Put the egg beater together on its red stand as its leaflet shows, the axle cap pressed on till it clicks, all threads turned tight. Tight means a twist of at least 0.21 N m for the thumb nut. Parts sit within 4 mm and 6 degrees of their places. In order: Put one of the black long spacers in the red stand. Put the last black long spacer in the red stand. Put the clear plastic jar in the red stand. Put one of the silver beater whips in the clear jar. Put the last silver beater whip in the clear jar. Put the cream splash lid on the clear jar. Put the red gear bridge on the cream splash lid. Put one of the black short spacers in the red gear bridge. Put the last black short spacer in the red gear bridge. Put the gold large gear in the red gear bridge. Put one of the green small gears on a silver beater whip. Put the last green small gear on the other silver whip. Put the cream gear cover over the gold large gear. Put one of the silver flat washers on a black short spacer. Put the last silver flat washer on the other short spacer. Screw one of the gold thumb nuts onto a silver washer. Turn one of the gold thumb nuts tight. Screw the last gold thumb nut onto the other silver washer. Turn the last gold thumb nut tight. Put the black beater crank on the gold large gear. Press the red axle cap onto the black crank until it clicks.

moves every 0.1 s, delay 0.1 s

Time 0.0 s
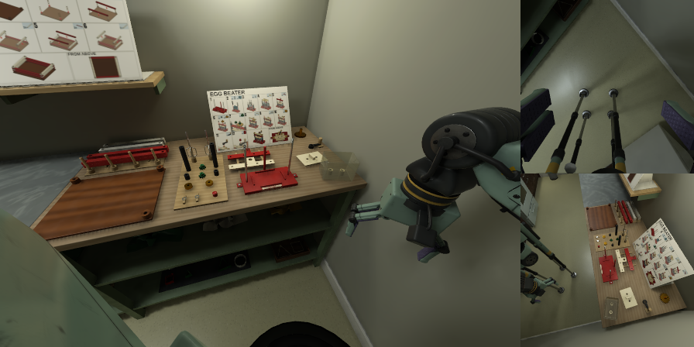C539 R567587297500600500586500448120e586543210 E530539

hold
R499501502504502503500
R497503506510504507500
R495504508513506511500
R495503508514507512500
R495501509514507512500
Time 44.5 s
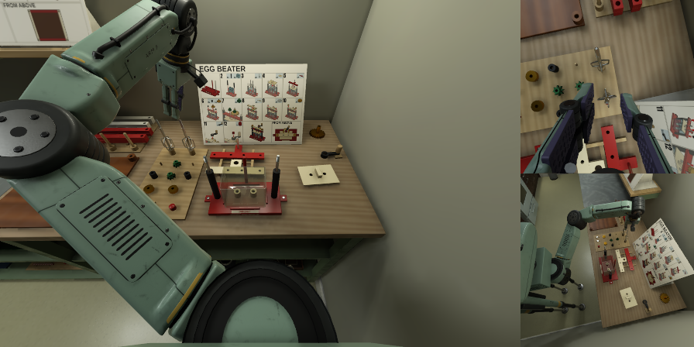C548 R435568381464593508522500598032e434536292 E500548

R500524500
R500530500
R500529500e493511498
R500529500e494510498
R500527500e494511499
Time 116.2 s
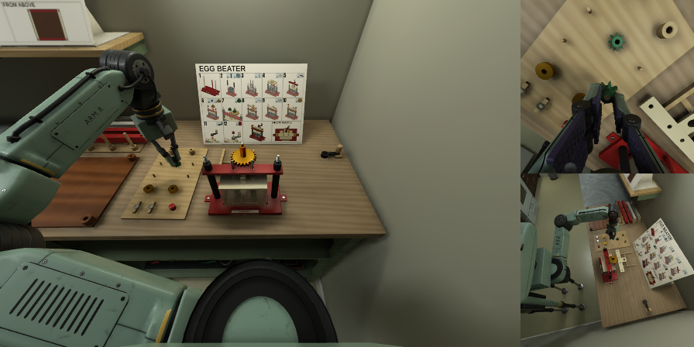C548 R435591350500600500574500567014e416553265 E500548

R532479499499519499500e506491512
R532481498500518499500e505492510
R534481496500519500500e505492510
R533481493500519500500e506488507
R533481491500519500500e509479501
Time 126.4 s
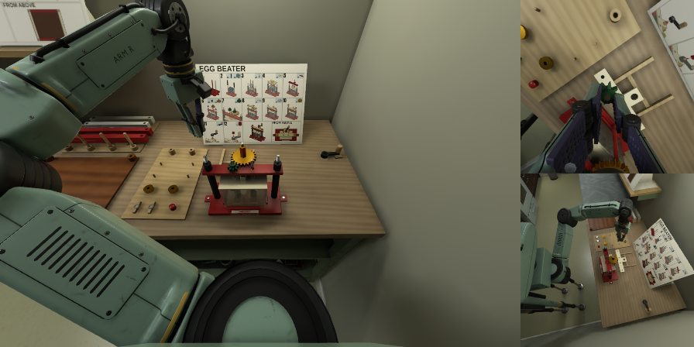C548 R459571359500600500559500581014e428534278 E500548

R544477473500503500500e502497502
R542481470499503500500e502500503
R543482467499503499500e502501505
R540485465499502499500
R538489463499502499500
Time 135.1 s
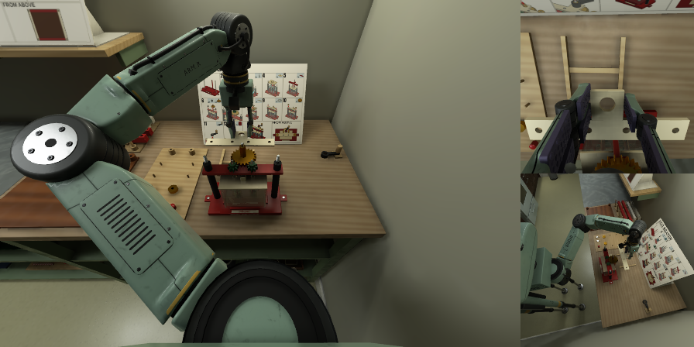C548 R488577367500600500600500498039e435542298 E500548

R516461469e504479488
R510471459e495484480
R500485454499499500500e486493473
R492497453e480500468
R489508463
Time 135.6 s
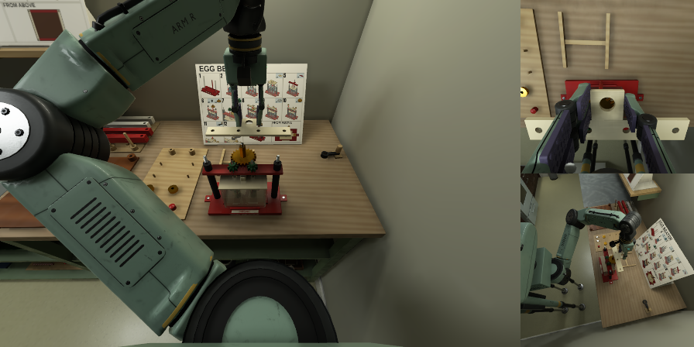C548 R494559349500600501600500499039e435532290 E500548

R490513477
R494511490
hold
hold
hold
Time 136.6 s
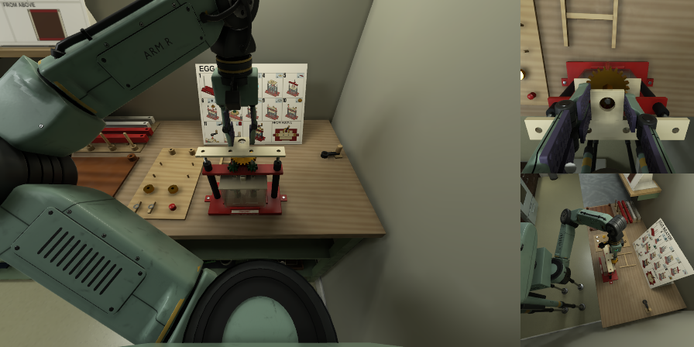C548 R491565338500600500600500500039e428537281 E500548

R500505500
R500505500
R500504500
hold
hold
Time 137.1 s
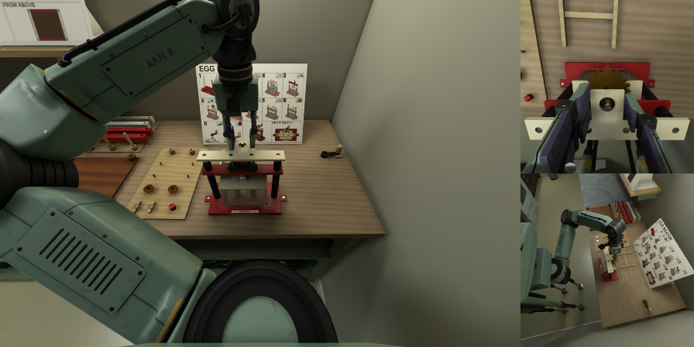C548 R491568338500600500600500500039e427538282 E500548

R500500500
hold
R500501500
R500505500
R500510500
R500511500
R500509500
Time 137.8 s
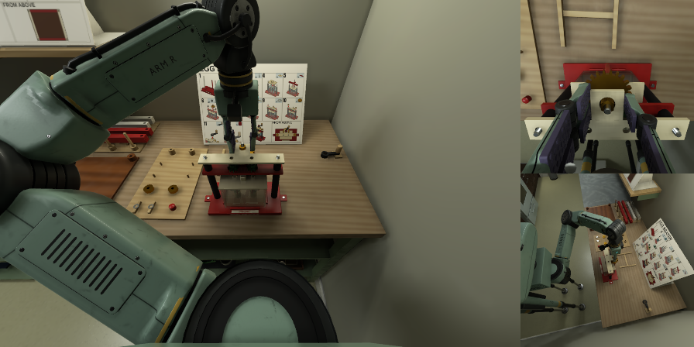C548 R491571338500600500600500499039e427539282 E500548

R500506500
hold
hold
R500500500500500500517
hold
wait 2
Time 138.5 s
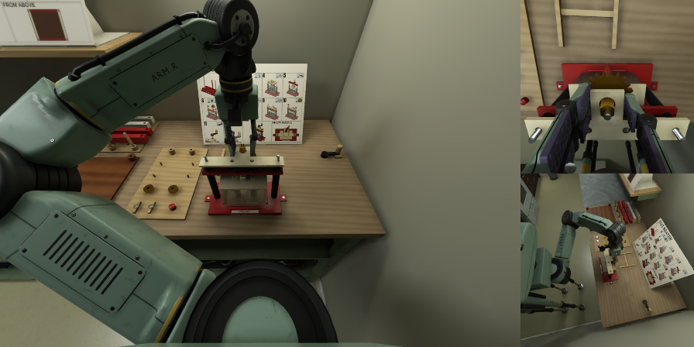C548 R490573338500600500600500500039e426541282 E500548

hold
hold
hold
hold
R500497500e501495497
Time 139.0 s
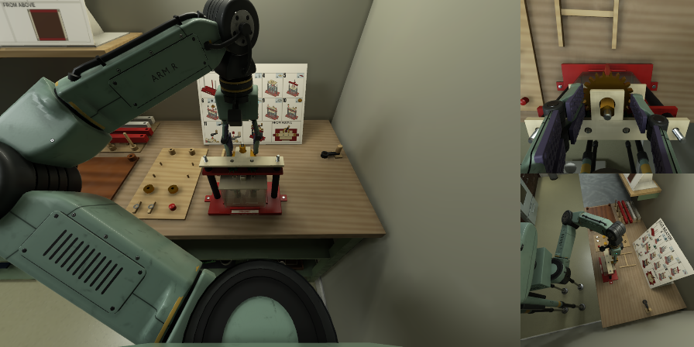C548 R491573338500600500600500500056e426541282 E500548

R500482500
R499467500500500500478
R492468503
R482479506
R467492508e494503490
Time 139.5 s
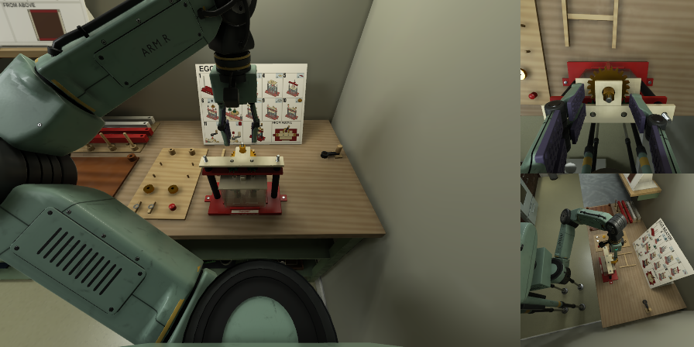C548 R489562339500600500600500499051e428536281 E500548

R455502508
R450511504e486510476
R450517500e487506470
R451520496500501501500e486509469
R453523493e489505466
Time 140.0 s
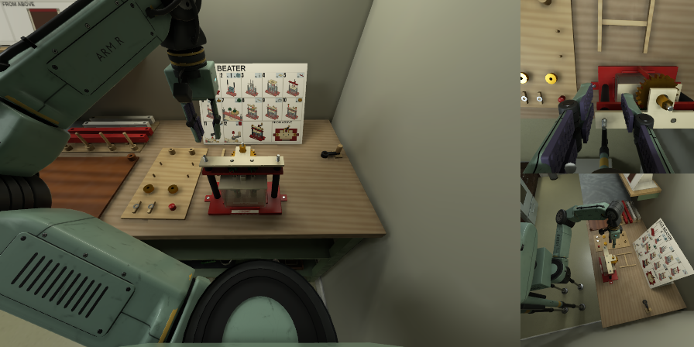C548 R466564342501600500600499500034e423539271 E500548

R454527489e489508464
R457526486e488517469
R459529483e491514466
R461531480500501500500e495508462
R464530478e495512464
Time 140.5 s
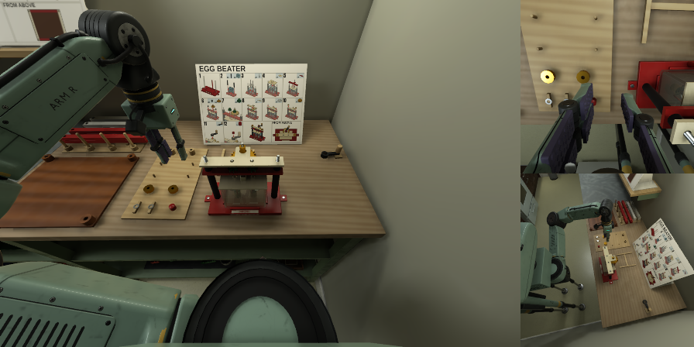C548 R442578335500600500600500499034e417546254 E500548

R466531476e495517466
R467533475e500508463
R471533474e502506464
R477531475e501512469
R484527481e500515477
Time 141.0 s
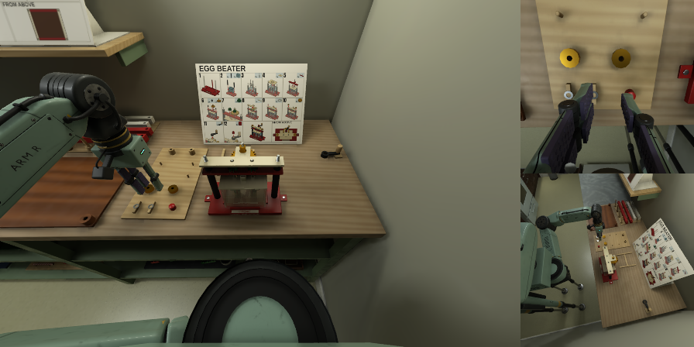C548 R424596323500600500600500498034e415552234 E500548

R491516489
R497505496
hold
hold
R500509500
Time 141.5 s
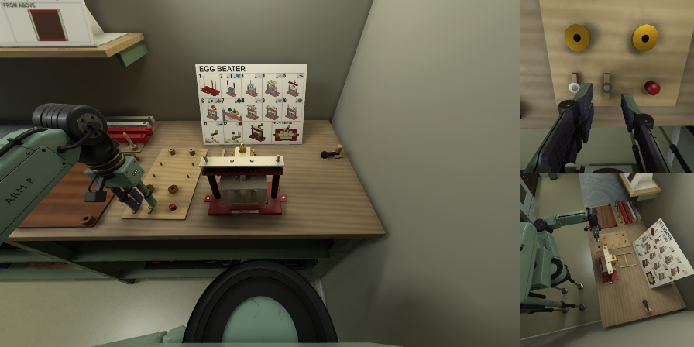C548 R419604317500600500600500498034e415556228 E500548

R500517500
R500517500
R500512500
hold
hold
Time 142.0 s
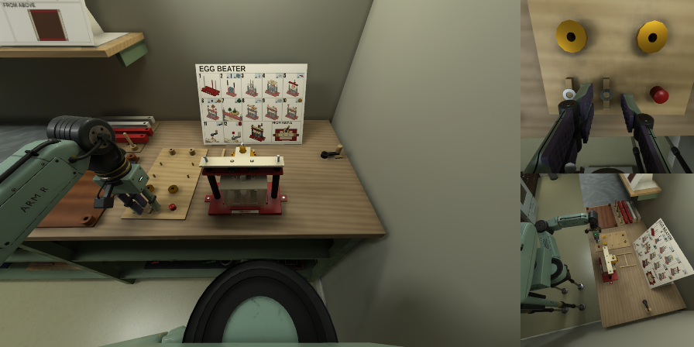C548 R419610317500600500600500498034e414560228 E500548

R500500500
R500500500500501500472
hold
hold
hold
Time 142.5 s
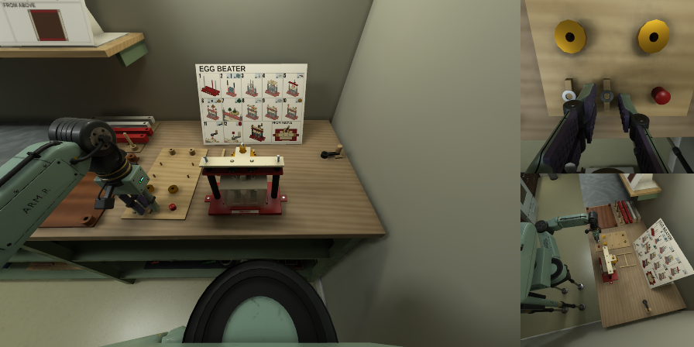C548 R419611317500600500600500497023e414560228 E500548

hold
hold
hold
hold
hold
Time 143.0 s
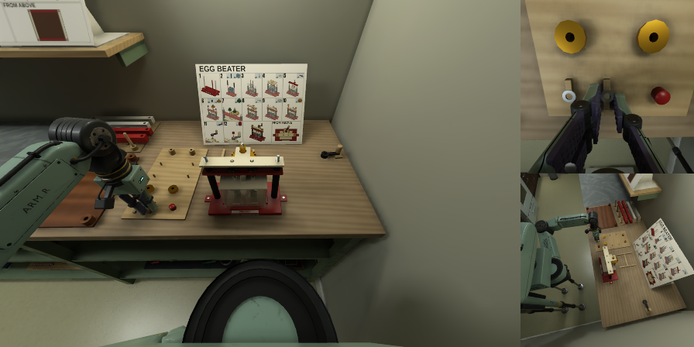C548 R419610317500600500600500497015e414560228 E500548

hold
R500496500
R501490500
R507476501e503485502
R514464502500499500500e505476505
R523456502
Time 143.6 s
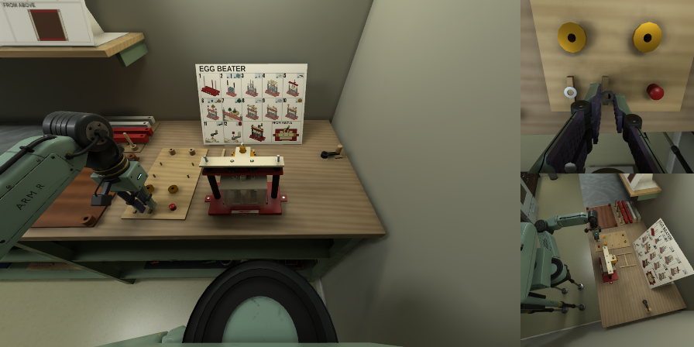C548 R421605317500600500600500497015e415557228 E500548

R528457502
R533459501
R536461500499499500500e508474509
R539462501e506478513
R541464503e502487520
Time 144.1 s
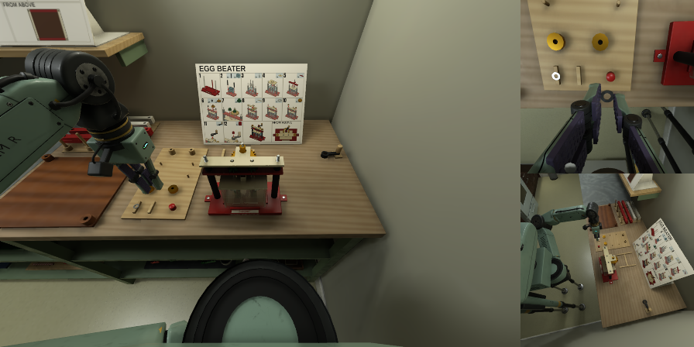C548 R436583318499600500600501498015e418544232 E500548

R541469507e498496529
R543472510500499499500e498498536
R543478514e500496540
R541484516e501500545
R531495514e501503536
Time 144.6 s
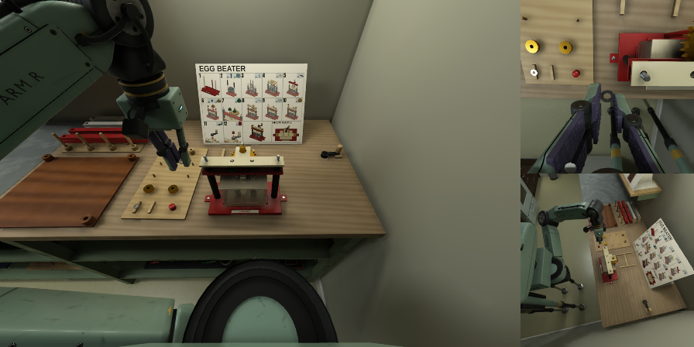C548 R459566322499600500600501500015e419539248 E500548

R518504511
R508505505
hold
hold
hold
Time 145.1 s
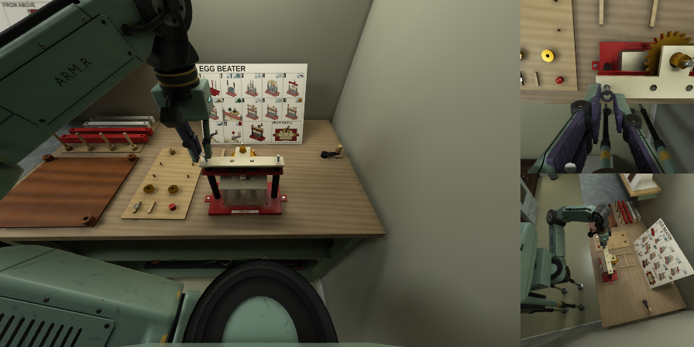C548 R468566326500600500600500500015e420539258 E500548

R500503501
R500505500
R500506500
R500507500
R500510500
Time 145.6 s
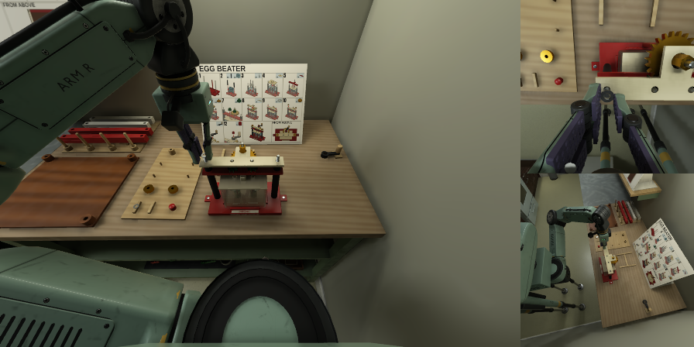C548 R468567326500600500600500500015e419540258 E500548

R500512500
hold
R500502500
R500500500
hold
R500500500499500500515
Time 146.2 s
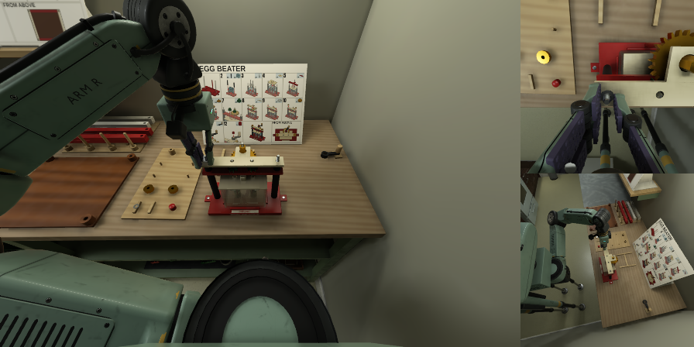C548 R468571326500600500600500500015e418543258 E500548

hold
hold
hold
R500499500
R500489500
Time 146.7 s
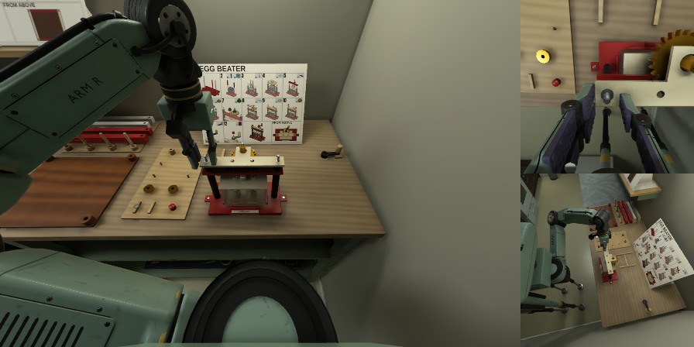C548 R468571326500600499600500500030e418542259 E500548

R498479500500500500504
R487477499e503492494
R473483498e500496486
R458495496e497501476
R451508494e496504468
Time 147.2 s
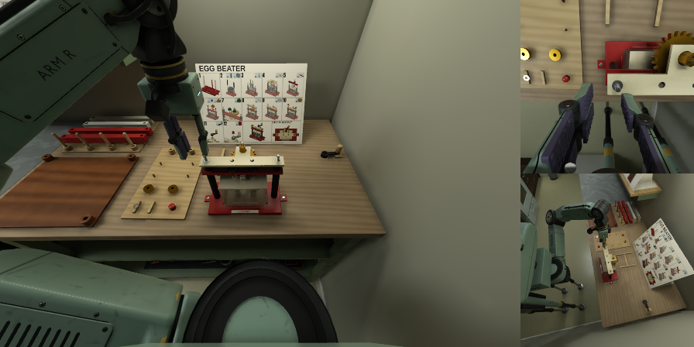C548 R462562326500600499600500500034e419539256 E500548

R451521492e498503463
R454530491501501500500e496511466
R459537490e497512470
R461541491e498512472
R463541491e497517478
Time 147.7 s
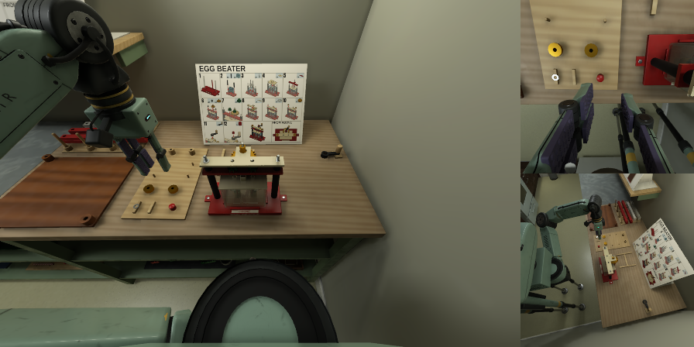C548 R437575322501600500600499499034e417544239 E500548

R462542492500501501500e495523483
R460539493e494526488
R460536495e498514488
R464532496e501503491
R471526498e501502493
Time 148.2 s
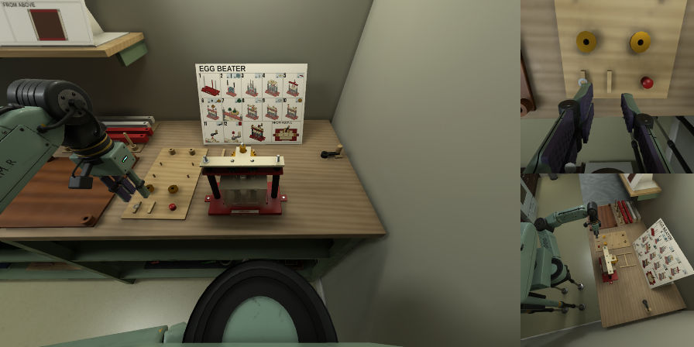C548 R416596318501600500600499498034e415554230 E500548

R484514499
R494505500
hold
hold
R500509500
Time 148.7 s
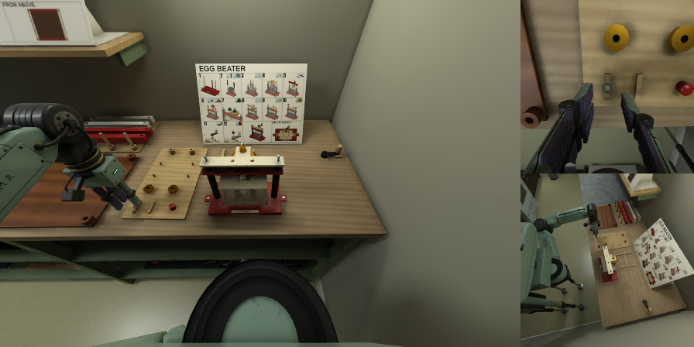C548 R408604318500600500600500498034e415555228 E500548

R500517500
R501517500
R500512500
R500506500
hold
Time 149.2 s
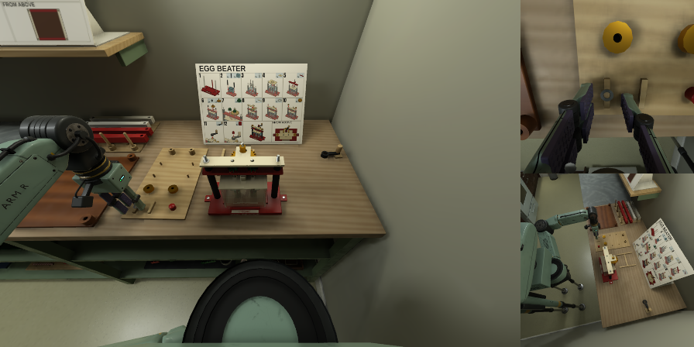C548 R408610318500600500600500498034e415558228 E500548

hold
R500500500500501500472
hold
hold
hold
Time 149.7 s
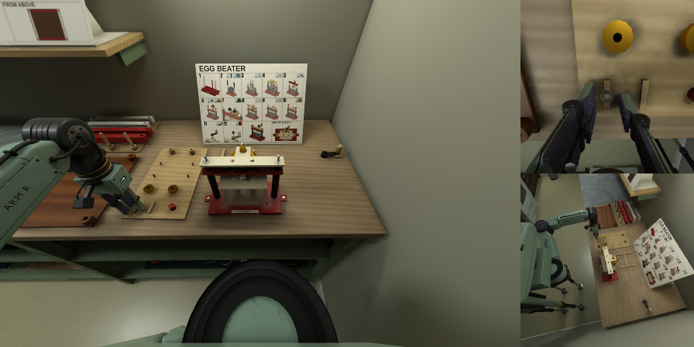C548 R408610318500600500600500497025e415559228 E500548

hold
hold
hold
hold
hold
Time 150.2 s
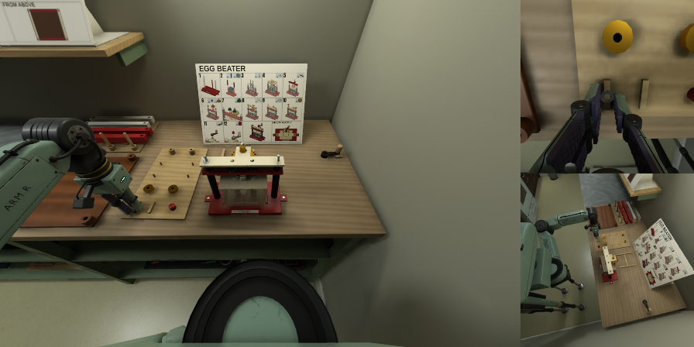C548 R408610318500600500600500497015e414559228 E500548

hold
R500496500
R501490500
R506476503e502486505
R513464507e504477508
R523460512500499500500
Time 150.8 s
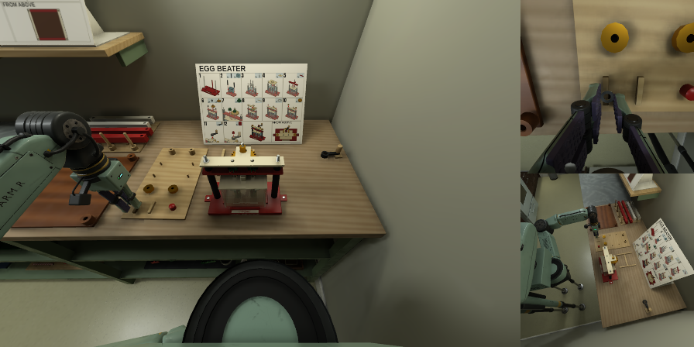C548 R409605318500600500600500497015e415556229 E500548

R531461517
R537466521
R540469522e505477526
R542472521e506479527
R543474520e503489529
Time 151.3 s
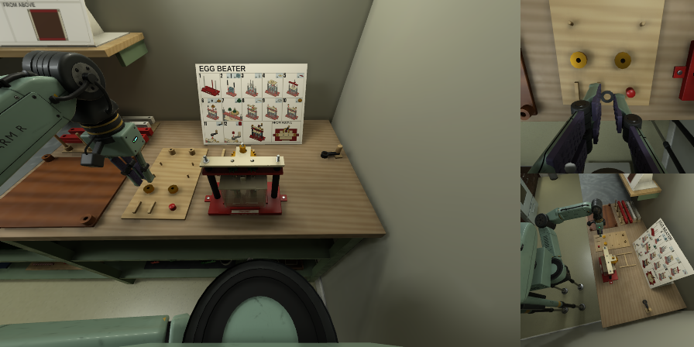C548 R426585327500600500600500498015e417544239 E500548

R545475519e501497533
R547476517e501499536
R548477514e503499536
R549478512500499499500e506496535
R549480508e509494533
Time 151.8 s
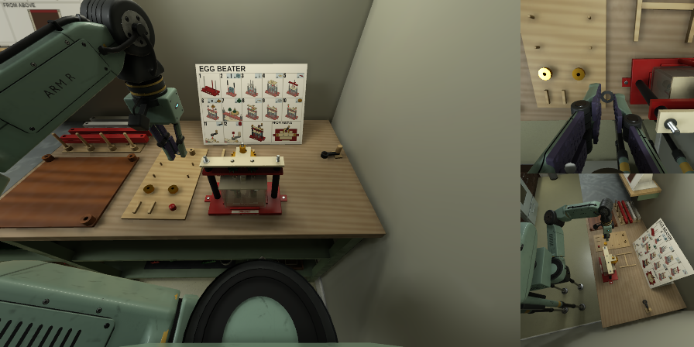C548 R451572336500600500600500498015e419540257 E500548

R550481505e511491531
R551481502500500500500e513489530
R553482499e515487528
R552486494e515489525
R551488491e517486520
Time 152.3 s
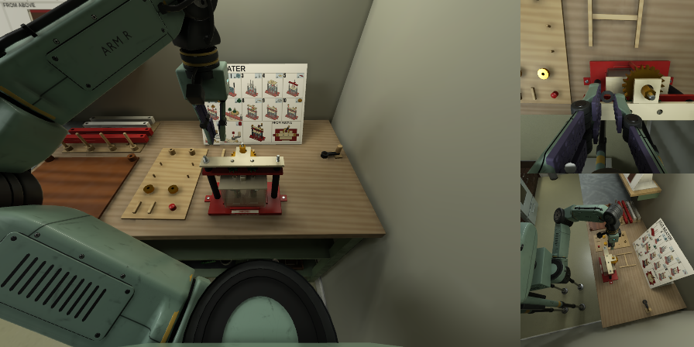C548 R478561338499600500600501499015e426535273 E500548

R551490487500499499500e518482515
R551494484e516489520
R547503482e512499524
R540512482e509508525
R526519487e503516522
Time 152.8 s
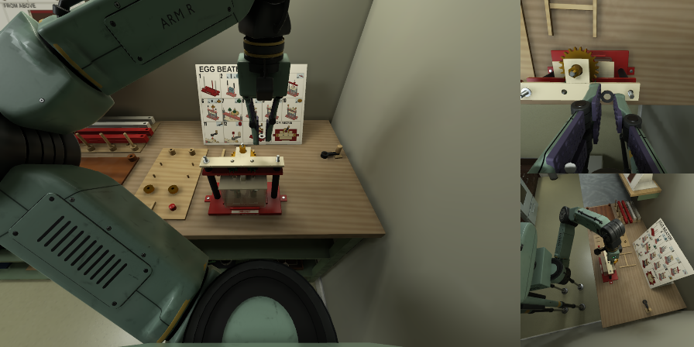C548 R505558330499600500600501500015e435529285 E500548

R513523493e498516514
R505517497
hold
hold
hold
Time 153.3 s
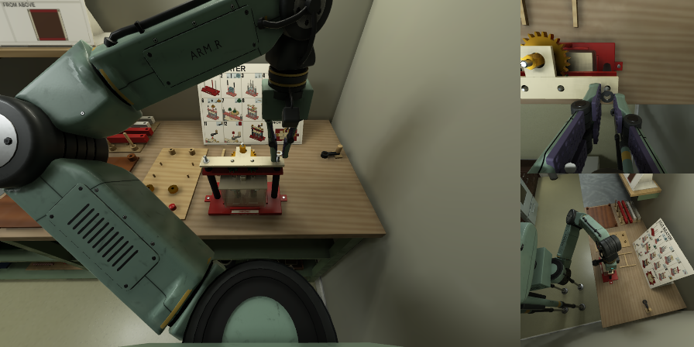C548 R513566326500600500600500500015e435534291 E500548

R500502500
R500505500499500500500
R500507500
R500507501
R500509500
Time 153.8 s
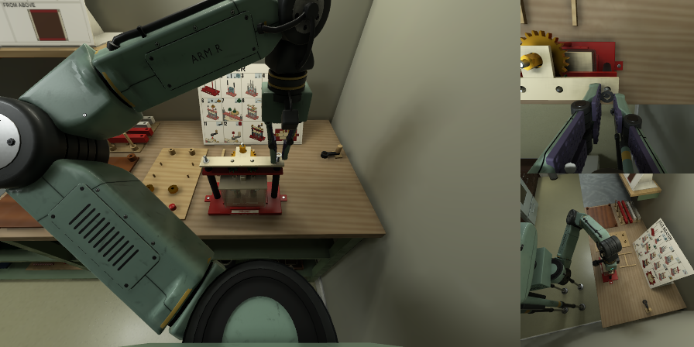C548 R513568326500600499600500500015e435534291 E500548

R500511500
R500508500
hold
hold
R500500500500500500515
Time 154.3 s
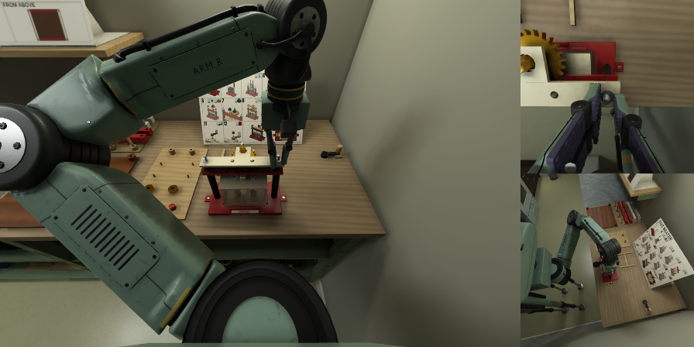C548 R513571326500600499600500500015e434536291 E500548

hold
hold
hold
hold
R500492500
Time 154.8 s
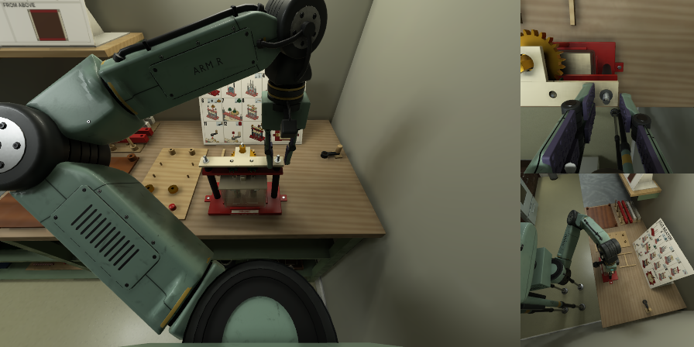C548 R513571326500600499600500500030e434536291 E500548

R499480501500500500518
R493476507500498500500
R485479514500495500500
R473485521500491500500
R461489524500487500500e492499485
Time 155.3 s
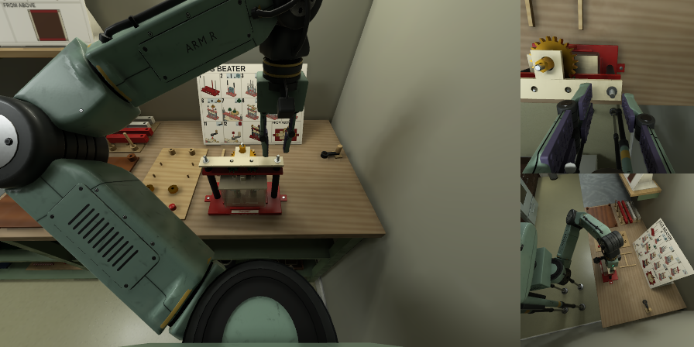C548 R510562329500600499600500503040e435534291 E500548

R453494522500484500500
R450497518501484501500
R450502513501484501500
R450507508500484501500e485508477
R449511504500484501500e485508474
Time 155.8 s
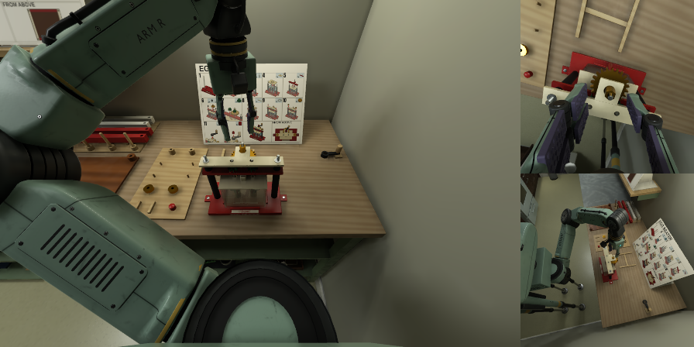C548 R486559340500600499595500530048e428536282 E500548

R449514501500484501500e484511473
R452518499501484500500e485514474
R453523497501484500500e487509469
R455527494500484501500e491502465
R458529493500484501500e493503468
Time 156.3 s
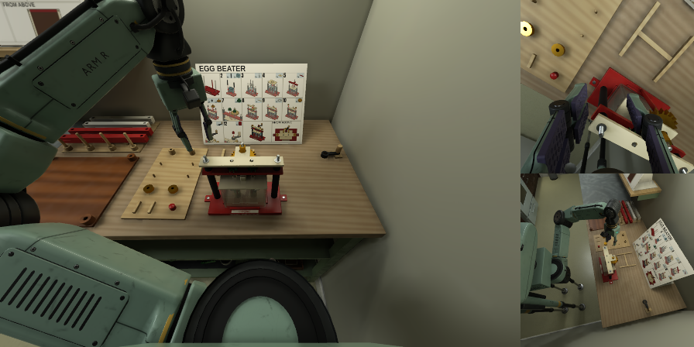C548 R459568341501600500582499557048e420542267 E500548

R460534492500484501500e491512472
R463537492500484501500e491516476
R468539492500484500500
R471542492500484500500
R477541494500488501500
